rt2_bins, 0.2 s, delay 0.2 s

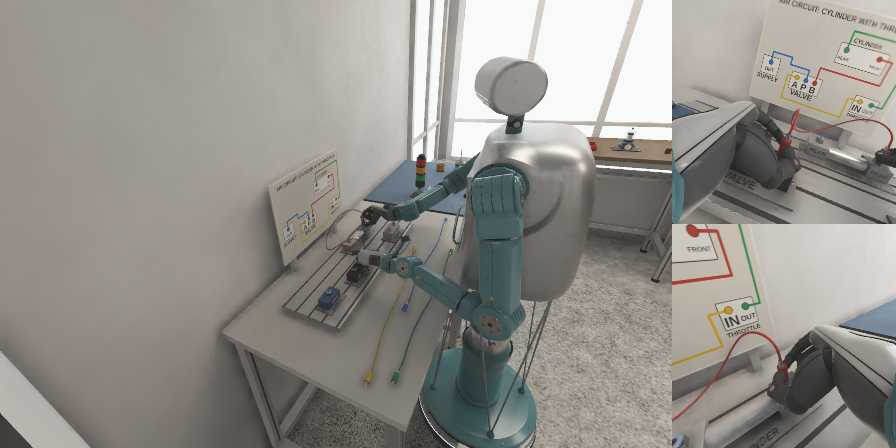R 555 -96 923, 67 46 -58, 63 -77 13, 3, tips 21 34 106, 19 58 107, 6 45 63. L 451 101 922, 57 -69 -45, -81 -56 -18, 1, tips 22 -35 105, 19 -58 107, 7 -45 62. Base. Camera 14 938 1589, 47 -73 -49, -86 -50 -9

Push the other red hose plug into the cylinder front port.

0 128 128 132 128 128 128 255 128 128 128 128 128 128 128 128 128 127 128 132 128 128 128 255 128 128 128 128 128 128 128 128 128 128 128 128
